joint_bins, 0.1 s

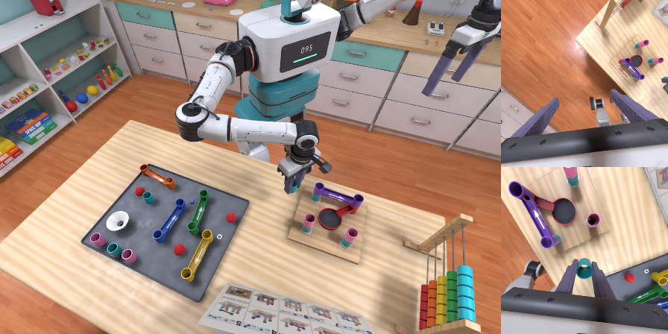R joints 89 49 -95 108 -90 87 54, 429 -221 157, -5 -1 -100, 8 -100 0, 33. L joints 137 33 -121 74 -53 99 -146, 496 245 439, 0 0 -100, 0 -100 0, 128. Torso joints 341. Base. Camera 796 -585 899, -54 30 -78, 50 87 -2

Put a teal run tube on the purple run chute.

128 113 130 114 129 129 129 46 128 128 128 128 128 128 128 255 128 128 128 128
